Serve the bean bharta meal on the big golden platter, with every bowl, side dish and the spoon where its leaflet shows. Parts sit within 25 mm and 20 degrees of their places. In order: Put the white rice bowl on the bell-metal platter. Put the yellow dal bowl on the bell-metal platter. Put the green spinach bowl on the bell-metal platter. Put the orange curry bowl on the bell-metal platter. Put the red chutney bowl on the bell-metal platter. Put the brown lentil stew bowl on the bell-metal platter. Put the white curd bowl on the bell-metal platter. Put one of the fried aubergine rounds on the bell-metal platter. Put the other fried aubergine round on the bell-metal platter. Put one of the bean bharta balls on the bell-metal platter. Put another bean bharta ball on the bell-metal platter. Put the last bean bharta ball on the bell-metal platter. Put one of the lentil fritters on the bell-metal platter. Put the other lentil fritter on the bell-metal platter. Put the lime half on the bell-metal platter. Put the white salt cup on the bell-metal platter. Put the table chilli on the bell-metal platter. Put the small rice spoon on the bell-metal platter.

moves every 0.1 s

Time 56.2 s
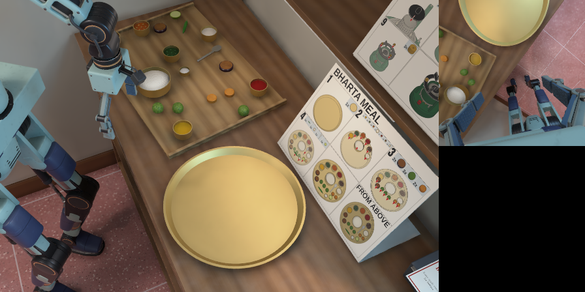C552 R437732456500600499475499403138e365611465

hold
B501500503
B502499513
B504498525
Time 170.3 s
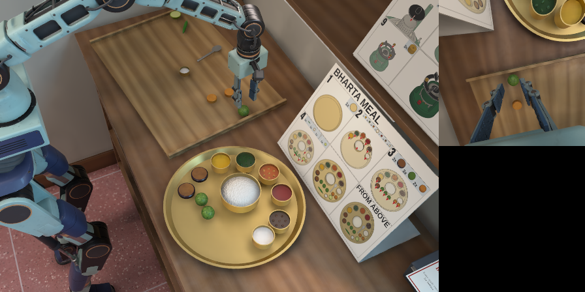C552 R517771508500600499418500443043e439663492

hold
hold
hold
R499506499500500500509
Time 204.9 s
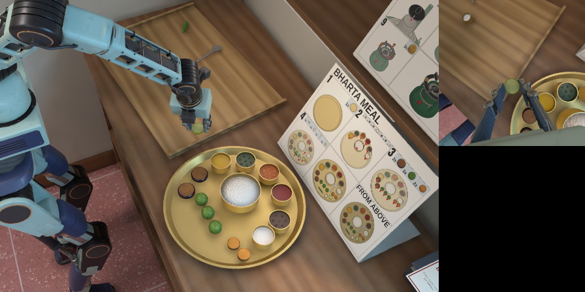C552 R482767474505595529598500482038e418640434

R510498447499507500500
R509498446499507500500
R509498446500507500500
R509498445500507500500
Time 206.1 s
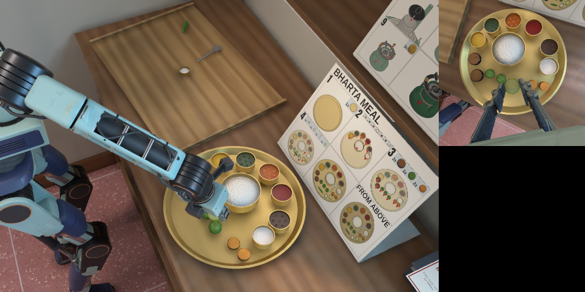C552 R494765403514596526588500452038e410655408

R508515453500504499500
R507524461
R504530477499501500500
R502530491
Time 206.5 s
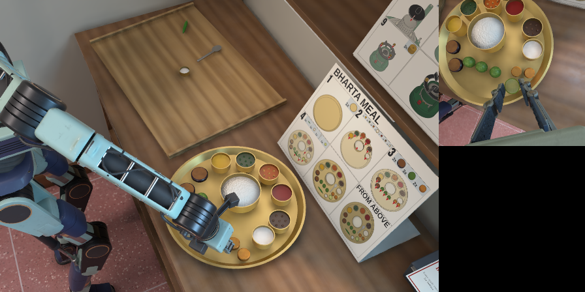C552 R497776390514595526587501450038e414669403

R501523498
R500515499
R500507500
hold
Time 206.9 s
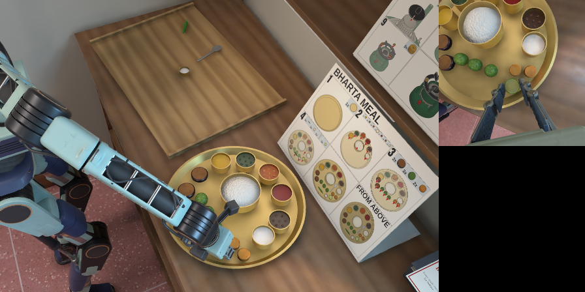C552 R497782389514596525587500450038e415673402

hold
R501500501500500500509
hold
hold
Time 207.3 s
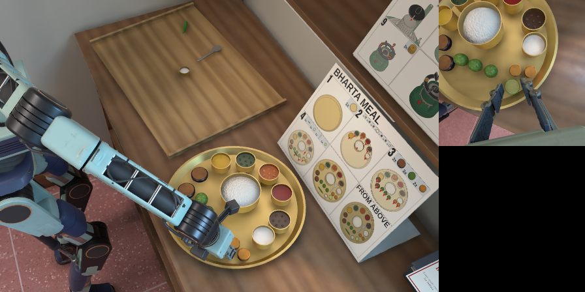C552 R497782389514596525587500450046e415673402

R500500500
R500495500
R500487500
R499479504
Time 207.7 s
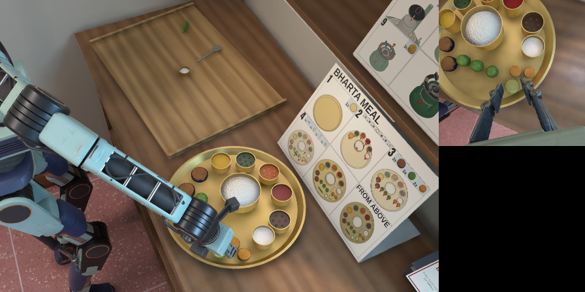C552 R497778389515596525587500450047e415671403

R497475511
R495476524
R493482540500501500500
R492490551499501501500
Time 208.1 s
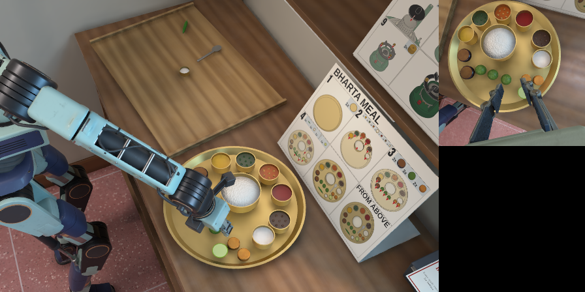C552 R495769402515596525586499449047e411659406

R491496555
R491499556499500501500
R490500556499501501500
R491500555499501501500
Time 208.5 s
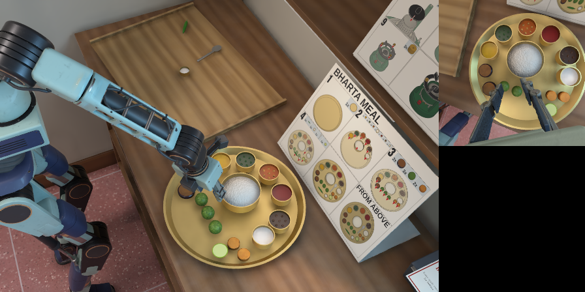C552 R491768426515596522585499448047e411647416

R491501555499501502500
R491501555e506486524
R490501556500501501500e506487525
R490501554499501501500e507488528
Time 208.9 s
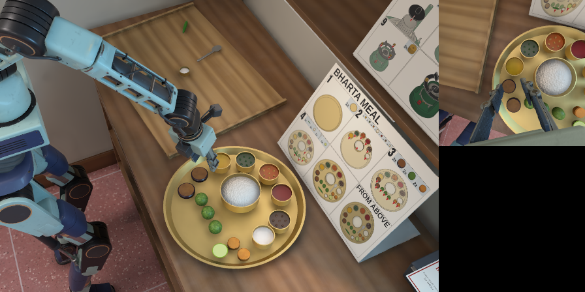C552 R486769450514597521585499447047e414639428

R491501555e508489531
R491501555499500501500e509490533
R490500554499501502500
R490500555499501502500
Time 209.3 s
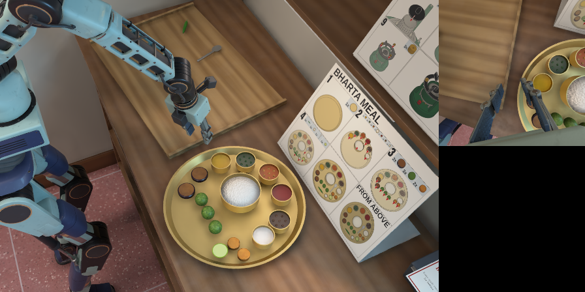C552 R482769474513597518584499446047e417635443

R491501555499501501500
R491501555499501501500
R491500555499501501500
R490500555
